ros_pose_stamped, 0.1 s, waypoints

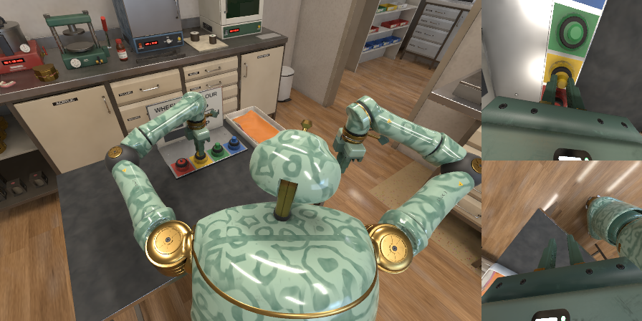R 441 -255 129, 0 0 -100, -100 0 0, 22. L 597 237 63, 0 0 -100, -85 -53 0, 19. Base. Camera -129 101 691, 73 -3 -68, -2 -100 2
right_pose: {position: {x: 0.4412, y: -0.2546, z: 0.1293}, orientation: {x: -0.706, y: 0.708, z: -0.001, w: 0.002}}
right_gripper: {position: 0.0221}
left_pose: {position: {x: 0.5965, y: 0.2371, z: 0.0628}, orientation: {x: -0.875, y: 0.485, z: 0.001, w: 0.001}}
left_gripper: {position: 0.0191}
base: {forward: 0.0000, left: 0.0000, turn_left: 0.000}

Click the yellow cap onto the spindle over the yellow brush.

right_pose: {position: {x: 0.4421, y: -0.2542, z: 0.1290}, orientation: {x: -0.706, y: 0.708, z: -0.003, w: 0.002}}
left_pose: {position: {x: 0.5971, y: 0.2371, z: 0.0571}, orientation: {x: -0.875, y: 0.483, z: 0.005, w: 0.000}}
left_gripper: {position: 0.0000}
base: {forward: 0.0000, left: 0.0003, turn_left: 0.000}
